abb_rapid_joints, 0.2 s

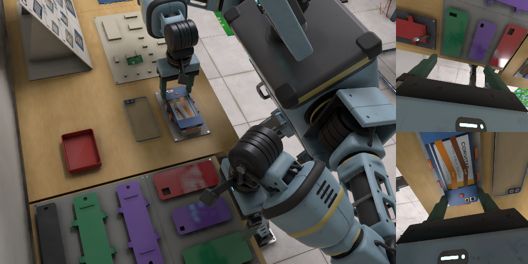R joints 126 37 -84 133 -83 95 5, 360 -125 41, 1 -1 -100, 100 2 1, 70. L joints 135 69 -73 123 110 -111 58, 392 327 152, 0 0 -100, 0 -100 0, 110. Torso joints 321. Base. Camera 654 612 867, -29 -55 -79, -93 35 9
T_ROB_R: MoveAbsJ [126.3,37.3,-84.1,132.9,-82.8,94.7,4.6], vmax, fine, tool0;
T_ROB_R: g_MoveTo 69.6;
T_ROB_L: MoveAbsJ [134.9,69.3,-73.4,123.1,109.9,-110.6,58.2], vmax, fine, tool0;
T_ROB_L: g_MoveTo 110.0;
Set_torso [320.9];
Set_base [0.0,0.0,0.0];

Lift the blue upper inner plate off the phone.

T_ROB_R: MoveAbsJ [126.5,37.2,-83.8,133.0,-82.4,94.9,3.1], vmax, fine, tool0;
T_ROB_R: g_MoveTo 63.2;
Set_base [-0.2,0.0,0.0];
